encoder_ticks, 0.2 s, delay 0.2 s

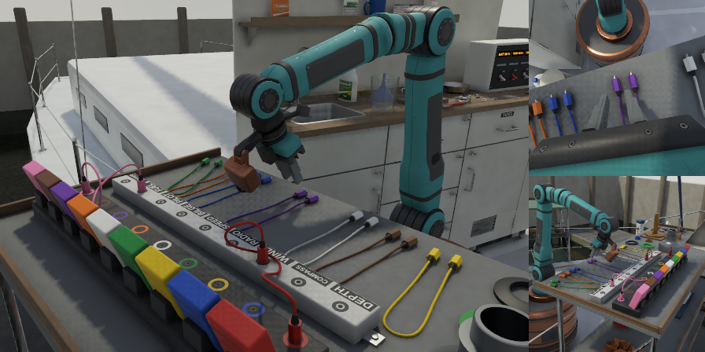R joints 26 4 102 -2 102 -3, 527 -238 64, -44 18 -88, 39 92 0, 28. Camera 1389 131 436, -83 -42 -37, -46 89 0
2348,2093,3208,2029,3209,2011,28

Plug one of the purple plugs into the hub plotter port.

2349,2079,3275,2029,3156,2011,28
